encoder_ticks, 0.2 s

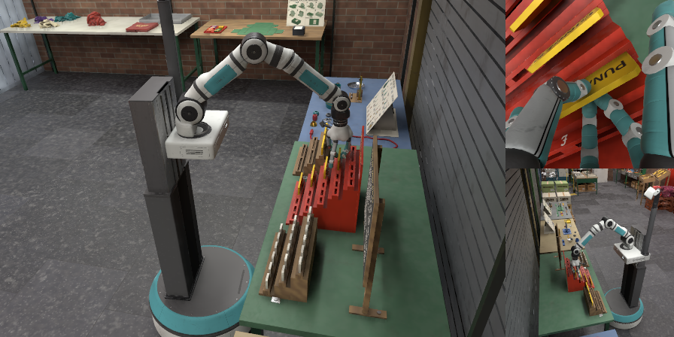R joints -7 43 87 0 48 12, 675 78 218, 5 1 -100, 99 -9 5, 7, tips 0 -11 147, 95 -31 143, 6 10 147, -7 10 146, -89 -29 145. Torso joints 796. Base. Camera 569 -1501 1144, -15 83 -54, 99 15 -5
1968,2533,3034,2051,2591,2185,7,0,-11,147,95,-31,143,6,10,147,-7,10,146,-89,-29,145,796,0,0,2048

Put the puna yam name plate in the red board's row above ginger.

1968,2532,3035,2052,2591,2184,10,0,-12,146,96,-31,143,8,11,146,-9,11,145,-89,-29,145,796,0,0,2048
